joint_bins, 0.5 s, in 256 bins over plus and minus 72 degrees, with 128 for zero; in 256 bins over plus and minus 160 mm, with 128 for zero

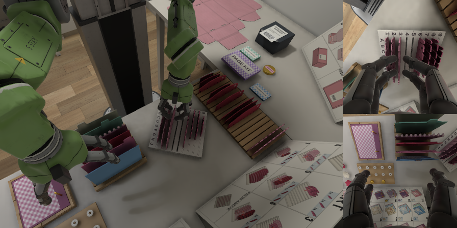R joints 19 -26 85 48 128 138 19, 453 -323 230, 0 0 -100, 0 100 0, 126, tips 18 -74 147, 18 74 147, -18 74 147, -18 -74 147. L joints -35 -23 43 77 39 -112 -64, 370 -18 81, 5 -9 -99, 72 70 -3, 12, tips 19 13 146, 18 -14 146, -18 -14 146, -18 14 146. Torso joints 842. Base. Camera 643 -239 654, -41 31 -86, 56 83 4

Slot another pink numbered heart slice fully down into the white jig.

128 128 128 128 128 128 128 255 128 128 128 128 128 128 128 128 128 128 128 128 149 133 130 127 136 117 101 0 128 126 126 128 131 126 128 132 126 128 124 126 128 128 128 128
